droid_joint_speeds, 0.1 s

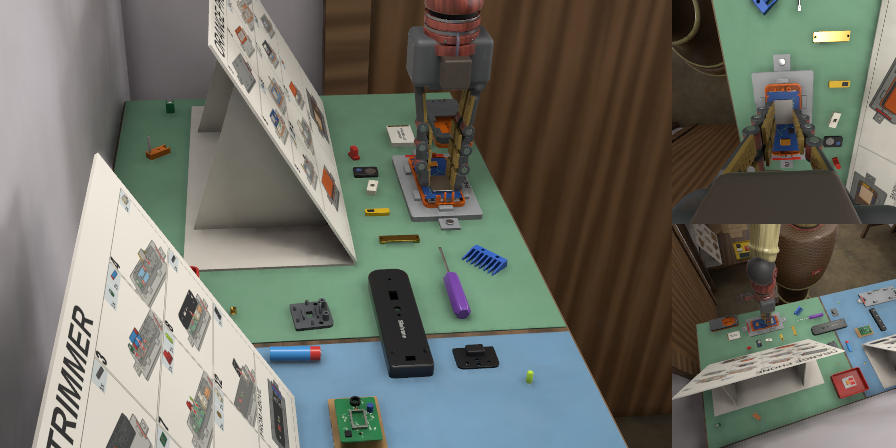R joints 49 20 37 99 0 25 -126, 360 -375 839, 0 1 -100, 97 -22 -1, 25. Torso joints 243. Base. Camera 839 571 1418, -29 -80 -53, -94 33 2

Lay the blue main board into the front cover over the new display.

[0.00, 0.00, 0.00, 0.00, 0.00, 0.00, 0.00, 0.70, 0.000, 0.000, 0.000, 0.00]
